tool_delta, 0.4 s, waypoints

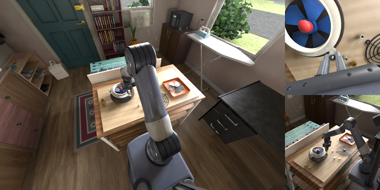R -114 644 536, 0 100 0, 90 0 43, 19. Base. Head -22 52. Camera 797, 0 79 62, 100 0 0

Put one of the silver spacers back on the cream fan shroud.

R499500512500500500497 E501499
